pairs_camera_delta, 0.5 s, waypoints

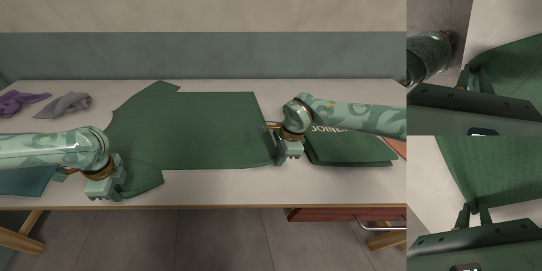R 257 82 593, 0 71 71, 0 -71 71, 21. L -249 170 505, 0 71 70, -3 -70 71, 22. Base. Head 0 45. Camera 1292, 0 -71 -71

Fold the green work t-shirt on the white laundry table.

R: position x=+0 y=+2 z=+1 rotation rx=-0.4 ry=+0.0 rz=-0.1 grip=-6 | L: position x=+0 y=+1 z=+1 rotation rx=-0.3 ry=+0.0 rz=+0.0 grip=-6 | base forward=+0 left=+0 turn_left=+0.0 | head pan=+0.0 tilt=+0.1
